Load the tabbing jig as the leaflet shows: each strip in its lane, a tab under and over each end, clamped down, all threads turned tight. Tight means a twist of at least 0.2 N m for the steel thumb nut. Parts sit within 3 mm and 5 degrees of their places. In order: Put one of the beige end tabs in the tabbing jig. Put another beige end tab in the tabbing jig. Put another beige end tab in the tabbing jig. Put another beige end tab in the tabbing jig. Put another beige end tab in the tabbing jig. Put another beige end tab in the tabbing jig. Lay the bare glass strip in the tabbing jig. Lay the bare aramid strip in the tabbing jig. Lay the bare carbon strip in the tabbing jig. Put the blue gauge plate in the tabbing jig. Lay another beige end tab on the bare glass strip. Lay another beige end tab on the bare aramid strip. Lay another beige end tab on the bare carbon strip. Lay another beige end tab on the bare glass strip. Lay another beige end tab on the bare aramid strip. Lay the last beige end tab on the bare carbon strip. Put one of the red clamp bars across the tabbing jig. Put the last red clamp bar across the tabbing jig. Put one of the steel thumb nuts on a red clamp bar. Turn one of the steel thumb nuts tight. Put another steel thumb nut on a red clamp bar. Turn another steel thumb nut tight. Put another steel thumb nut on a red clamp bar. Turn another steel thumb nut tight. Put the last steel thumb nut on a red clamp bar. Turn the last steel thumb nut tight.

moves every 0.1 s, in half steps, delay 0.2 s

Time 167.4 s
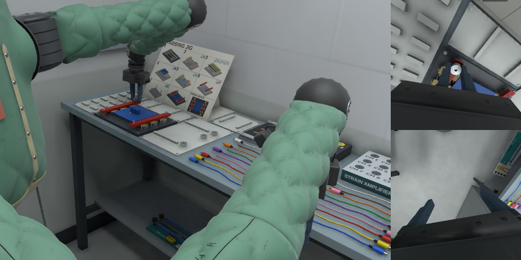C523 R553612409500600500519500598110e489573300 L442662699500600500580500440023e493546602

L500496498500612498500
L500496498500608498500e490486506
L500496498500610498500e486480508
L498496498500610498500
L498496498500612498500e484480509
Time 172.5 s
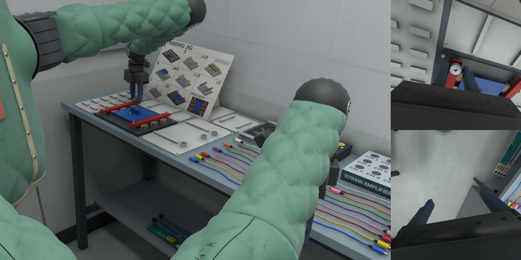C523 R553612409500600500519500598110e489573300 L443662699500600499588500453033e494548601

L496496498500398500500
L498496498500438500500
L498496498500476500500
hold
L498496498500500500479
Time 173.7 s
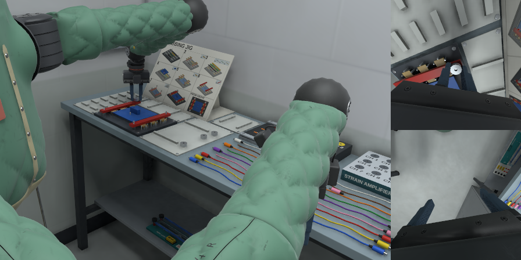C523 R553612409500600500519500598110e489573300 L442662699500600500598500521024e495551600

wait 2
L498496500502546500500
L498496500502594500500e496492504
L498496498500608500500
L498496498500610500500e492486506
L498496498500610500500
L498496498500610500500e490488508
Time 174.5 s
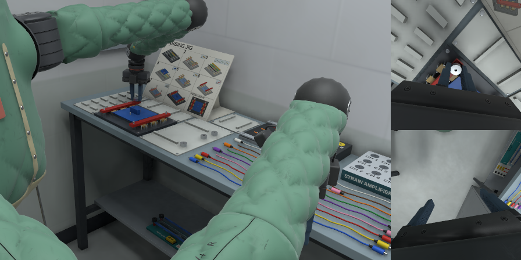C523 R553612409500600500519500598110e489573300 L442662699500600500591500458023e494547601

L498496498500608500500
L498496498500610500500e490484506
L498496498500610500500
L498496498500612500500
L498496498500612500500e486482508
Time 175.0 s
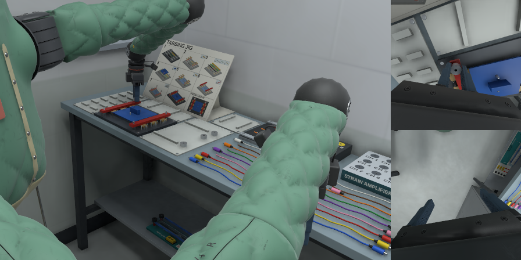C523 R553612409500600500519500598110e489573300 L442662699500600500510500400023e491542603

L498496498500612500500
L498496498500610500500
L498496498500610500500e484484511
L500496498500612500500
L498496498500610500500e480480511
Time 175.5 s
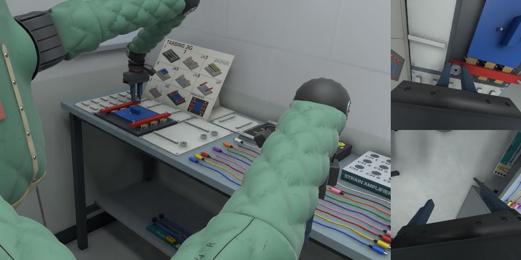C523 R553612409500600500519500598110e489573300 L442662699500600500419500442023e486535605

L498496498500610500500
L498496498500610500500e480484511
L498496498500610500500e476482513
L498496498500610500500
L498496498500608500500e472480513
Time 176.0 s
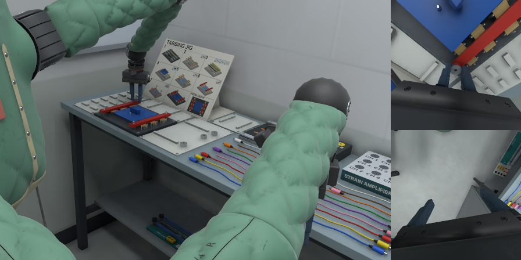C523 R553612409500600500519500598110e489573300 L442662699500600500409500542023e480528608

L500496498500612500500
L500496498500612500500
L500496498500610500500e466480515
L500496498500608500500
L498496498500602498510
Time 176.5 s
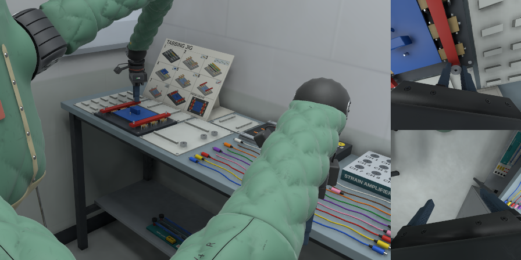C523 R552612409500600500519500598110e489573300 L442662699500600500491500600023e471520612

L498496498500564498500
L500496498500522500500
L500496498
hold
hold
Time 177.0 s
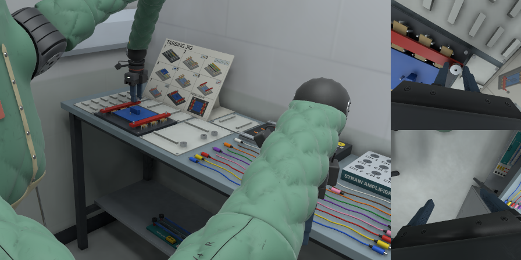C523 R553612409500600500519500598110e489573300 L443662699500600500549500587033e466517613

hold
hold
L498496498500454498500e516518497
L498496498500406498500
L498496498500390500500e544536487
L498496498500388500500
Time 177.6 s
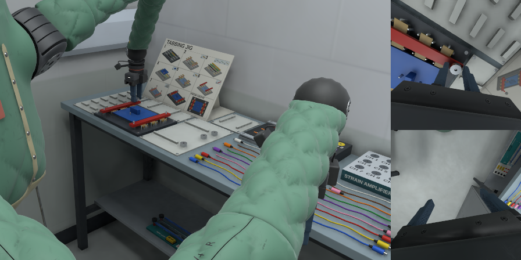C523 R552612409500600500519500598110e489573300 L443662699501600500527500596033e469519612

L496498498500388500500e538538489
L496498498498392500500
L496496500500390500500
L498496498500390500500e532534487
L498496498500390500500
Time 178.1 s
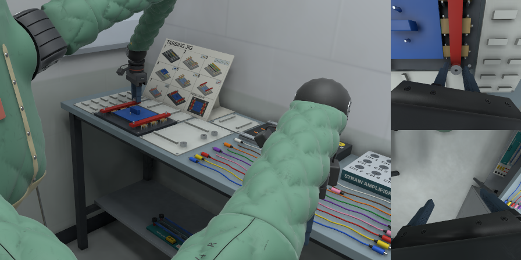C523 R553612409500600500519500598110e489573300 L442662699500600500430500571033e479528608

L498496498500390500500
L498496498500390498500e526534489
L498496498500392498500
L498496498500392500500e520528491
L498496498500392500500
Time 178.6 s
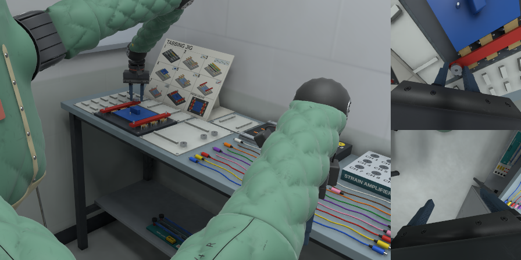C523 R553612409500600500519500598110e489573300 L442662699500600500403500474033e486535605

L498496498500390500500
L496496498500388500500e518532491
L498496498500388500500
L496496500500390500500e514530494
L498496500500388500500
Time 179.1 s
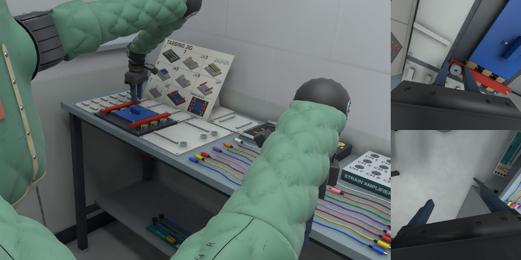C523 R553612409500600500519500598110e489573300 L442662699500600500472500404033e490542603

L498496498500392500500e512524494
L498496498500388500500
L498496498500390500500
L498496498500388500500e514524490
L498498498500390500500
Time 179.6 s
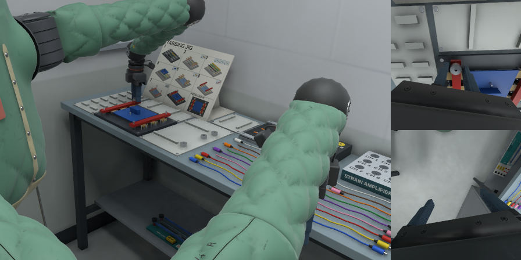C523 R553612409500600500519500598110e489573300 L443662699500600500569500428033e494548601

L498498498500390500500e508518494
L498496498500398500500
L498494498500438500500
L498496498500478500500
hold
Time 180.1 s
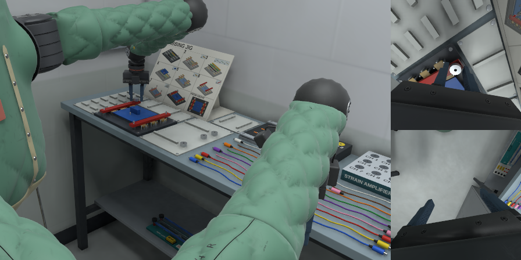C523 R553612409500600500519500598110e489573300 L443662699500600500598500518033e495551600

L498496500500500500479
hold
hold
L498496498
hold
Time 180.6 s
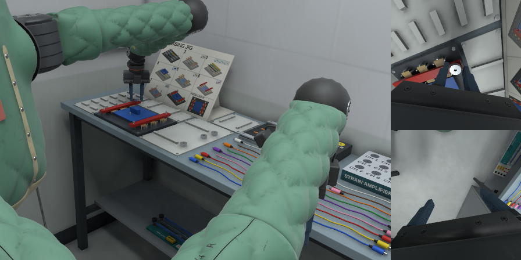C523 R553612409500600500519500598110e489573300 L442662699500600499598500522024e495551600

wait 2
L498496498502544500500
L498496498502588500500e498492502
L500496498500602498500
L498496498500602498500e492488506
L498496498500604498500
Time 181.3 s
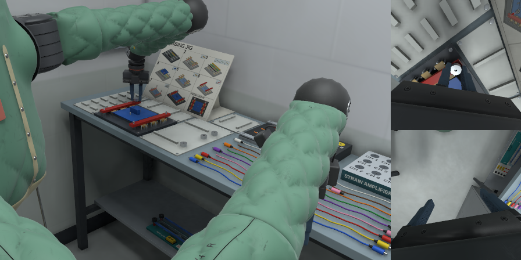C523 R553612409500600500519500598110e489573300 L442662699500600500598500481023e494549601

L498496498500602498500e492484504
L498496498500604498500
L498496498500602498500e492486504
L498496498500602500500
L498496498500604500500e488484508
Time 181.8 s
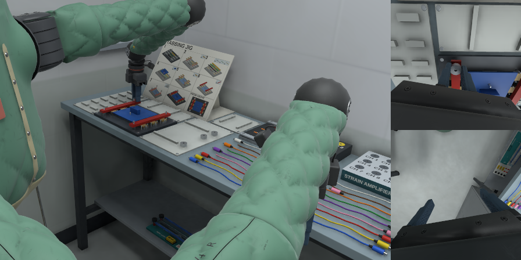C523 R553612409500600500519500598110e489573300 L442662699500600500539500408023e492545602

L498496498500602500500
L498496498500604498500
L498496498500600498500e486484508
L498496498500602500500
L498496498500602500500e486484508
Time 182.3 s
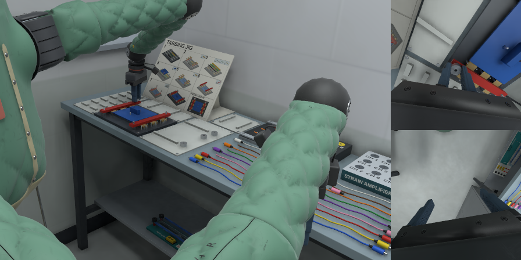C523 R553612409500600500519500598110e489573300 L442662699500600500446500416023e489539604

L498496500500602500500
L498496500500602500500e482484511
L498496500500604500500
L500496498500604498500
L500496498500606498500e478480511
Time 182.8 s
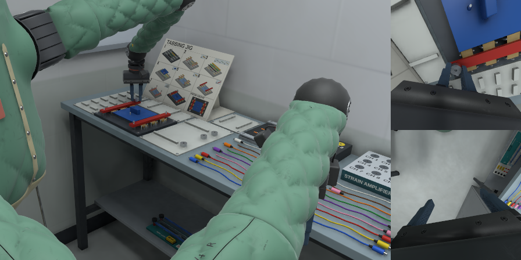C523 R553612409500600500519500598110e489573300 L442662699500600500400500496024e484533607

L498496498500606500500
L498496498500606500500e474478511
L498496498502602500500
L498496498500598498500
L498496498500562498500
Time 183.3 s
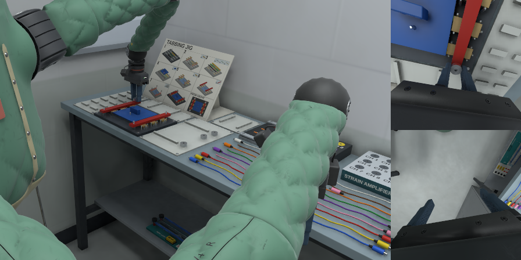C523 R553612409500600500519500598110e489573300 L442662699500600500440500580026e477525609

hold
hold
L498496498500500500500
L498496498500506500500
L498496498500536500500e492498504
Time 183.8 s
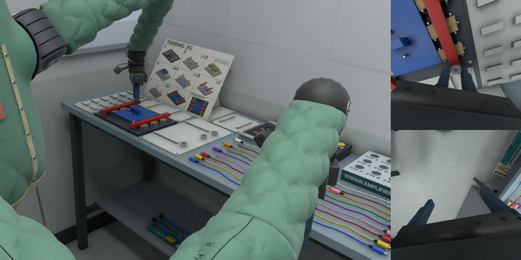C523 R553612409500600500519500598110e489573300 L442662699501600500474500596024e474523610

L498496498500570500500
L498496498500586500500e474486511
L496496498500590500500
L498496498500590500500
L498496498500584500510e472488511
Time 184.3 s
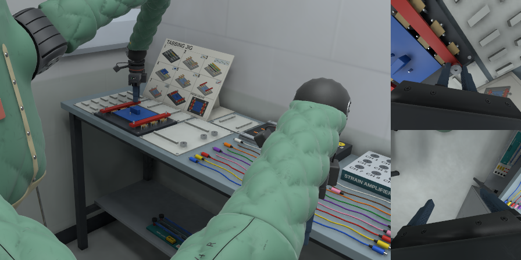C523 R552612409500600500519500598110e489573300 L443662699500600500524500597026e469519612

L498496498500552500508
hold
hold
L498490498502500498503
L498464498502498498500
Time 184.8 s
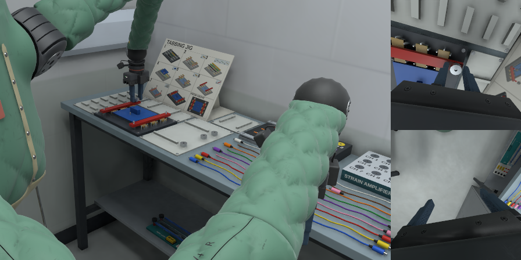C523 R552612409500600500519500598110e489573300 L442662699500600499567501575033e464516614

L502440492500490500500
L523448459500464500500
L541470423500438500500
L553488404498428500500e576480439
L557496400498424500500e578486435
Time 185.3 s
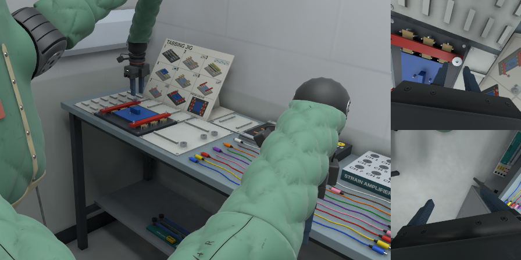C523 R552612409500600500519500598110e489573300 L446653693501600501552499586036e473508605

L555498402498424500500e578490433
L551496402498426500500
L551496402500426500500
L555496400500424500500
L555496402498426500500e573502418
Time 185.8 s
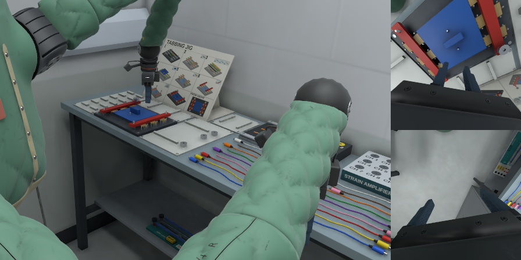C523 R553612409500600500519500598110e489573300 L461652667500600500483500598036e492502586

L557498400498424498500
L553496404500426498500
L553496402500424500500
L553496404498426500500e563512402
L555498400498424500500e555508400
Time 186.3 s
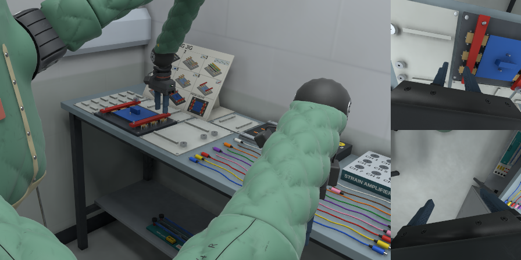C523 R553612409500600500519500598110e489573300 L477652640500600501423500563036e509501563

L555496402498424498500
L551498406500428498500
L551510408500428500500
L545522416498432500500e539526417
L528532447498450500500e527530457
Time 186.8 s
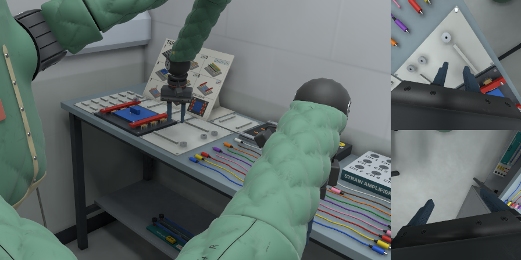C523 R553612409500600500519500598110e490573300 L492653614500600501400500498036e522502536

L509534480500470500500
L500522496500486498500
L498504500500496498500
hold
hold
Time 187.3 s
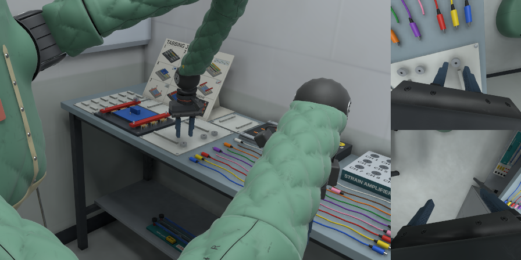C523 R553612409500600500519500598110e490573300 L498661605500600500406500465036e525506533

hold
hold
L496516500
L496532500
L496534500
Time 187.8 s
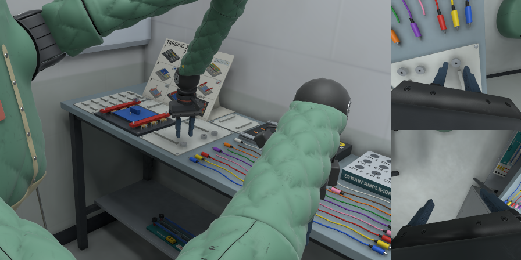C523 R553612409500600500519500598110e490573300 L498661604500600500406500465036e525507533

L498526498
L498516496
L498508498
L496502498
L496500498500500500476
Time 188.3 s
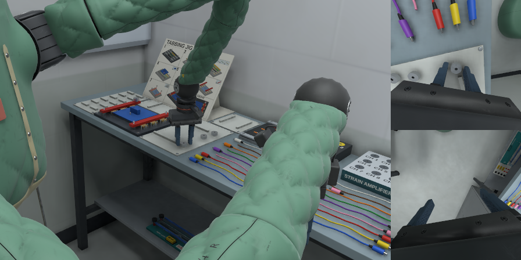C523 R553612409500600500519500598110e489573300 L498669604500600500406500465036e526512536

hold
hold
hold
L498492498
L498466500500494500500e497484484
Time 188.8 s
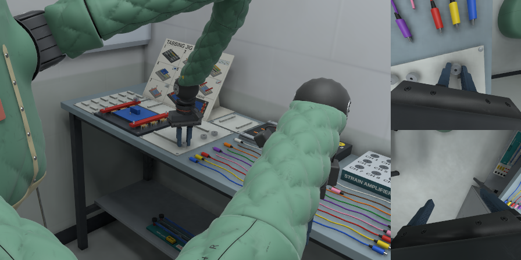C523 R553612409500600500519500598110e490573300 L498669604500600500406500465024e526513536

L492438502500482500500
L471424517500450500500
L445428538500420500500e494480496
L426450554500408500500e491498528
L414472563500406500500e494516546
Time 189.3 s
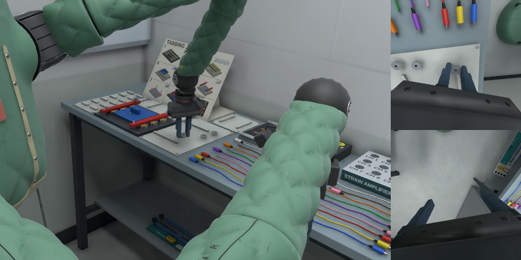C523 R553612409500600500519500598110e490573300 L494657607500600500419500442024e523504535

L410486567500404500500e494530556
L412494565500406500500e492534560
L410496563500406500500e488536564
L410496563502406500500e486534564
L410496563502406502500e482538567
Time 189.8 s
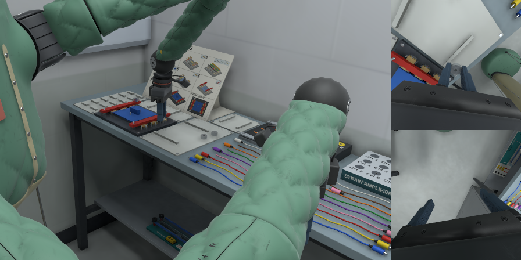C523 R553612409500600500519500598110e490573300 L471652625500600499495499400024e518509553

L408496565500406502500
L410496565500406500500
L410498567502404500500
L410498565502404500500e468540567
L408496565500404500500e464538567
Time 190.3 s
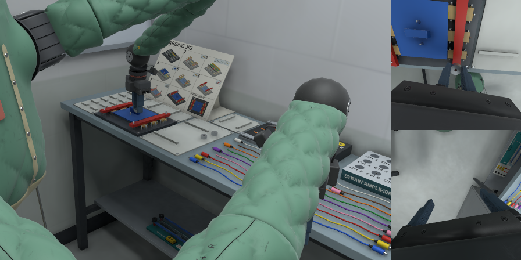C523 R552612409500600500519500598110e489573300 L447652643500600499575499434024e511519573

L410496563500406500500e462542565
L408496565500406500500e460542563
L414500563502410500500e458542559
L424506555502416500500e462540551
L447516536500438502500e471532537
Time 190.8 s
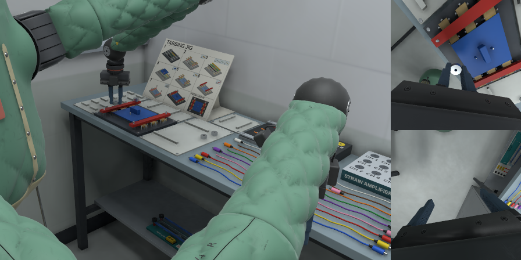C523 R552612409500600500519500598110e489573300 L423652661501600499599500517024e498529593

L475522517500464500500
L492516504502482500500
hold
hold
hold
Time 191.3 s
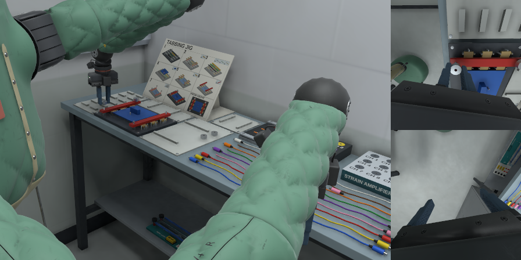C523 R553612409500600500519500598110e489573300 L413657668500600500583500555024e493534600

L496506500
L496514500
L498514498
L498510498
L498506498
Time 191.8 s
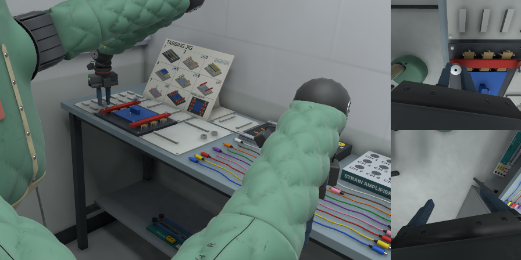C523 R552612409500600500519500598110e489573300 L413659668500600500583500555024e492535601

L498504498
L498502498
L498502498500508500500
L500502498500546500500
L500502498500586500500
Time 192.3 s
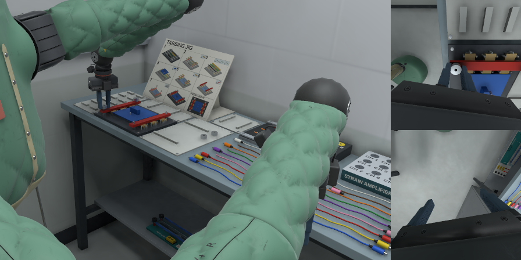C523 R553612409500600500519500598110e489573300 L413661668500600500584500554024e491536601

L500502498500606500500e498492500
L498502498500612498500
L498502498500612498500
L498502498500610500500
L498502498500612500500e496490500
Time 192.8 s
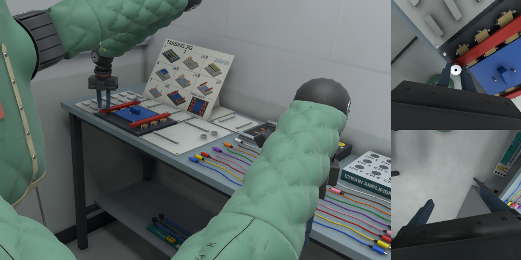C523 R553612409500600500519500598110e489573300 L413661668500600500596500473023e490534602

L498500498500610500500
L498500498500612500500
L498502498500612500500e494488502
L498500498500614500500
L498500498500612500500
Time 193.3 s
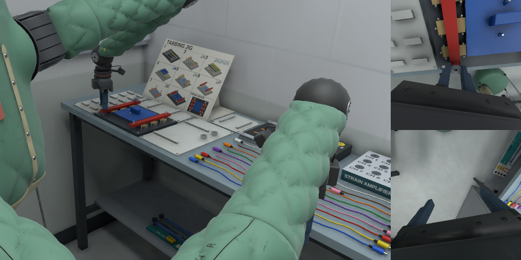C523 R553612409500600500519500598110e489573300 L413661668500600500525500403023e488530603

L498500498500612500500
L498500498500610500500e488484504
L498500498500612500500
L498500498500612498500
L498500500500612498500
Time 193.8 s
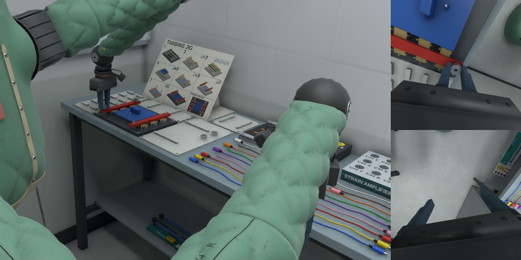C523 R553612409500600500519500598110e489573300 L413661668500600500429500429023e485526604

L498500500500614500500
L498500500500612500500e488484504
L498500500500610500500
L498500500500612500500
L498500500500612500500
